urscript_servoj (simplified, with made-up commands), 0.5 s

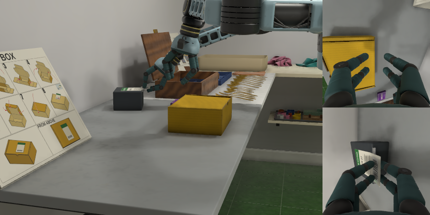R joints 91 25 -115 53 -85 29 16, 747 -184 885, 64 20 -74, -71 -22 -67, 6, tips 19 -11 131, 19 11 130, -19 11 130, -19 -11 130. L joints 91 36 -85 97 -102 88 63, 538 121 966, 26 1 -97, 97 3 26, 32, tips 19 24 131, 19 -24 131, -19 -24 131, -19 24 131. Torso joints 660. Base. Camera 163 1440 1139, 30 -93 -19, -95 -31 -1
right: servoj([1.5933, 0.4336, -2.0145, 0.9313, -1.4814, 0.5144, 0.2754])
right: rq_move(241)
right: set_thumb([0.019, -0.011, 0.131])
right: set_index([0.019, 0.011, 0.130])
right: set_middle([-0.019, 0.011, 0.130])
right: set_ring([-0.019, -0.011, 0.130])
left: servoj([1.5826, 0.6237, -1.4901, 1.7004, -1.7853, 1.5371, 1.1013])
left: rq_move(182)
left: set_thumb([0.019, 0.024, 0.131])
left: set_index([0.019, -0.024, 0.131])
left: set_middle([-0.019, -0.024, 0.131])
left: set_ring([-0.019, 0.024, 0.131])
set_torso([0.660])
set_base([0.000, 0.000, 0.0000])

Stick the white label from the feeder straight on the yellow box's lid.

right: servoj([1.5919, 0.4324, -2.0133, 0.9283, -1.4797, 0.5148, 0.2727])
right: rq_move(254)
right: set_thumb([0.019, -0.006, 0.131])
right: set_index([0.019, 0.006, 0.131])
right: set_middle([-0.019, 0.006, 0.130])
right: set_ring([-0.019, -0.006, 0.130])
left: servoj([1.5824, 0.6230, -1.4904, 1.6989, -1.7855, 1.5368, 1.1006])
left: rq_move(180)
left: set_index([0.019, -0.025, 0.131])
set_base([0.000, 0.000, 0.0002])
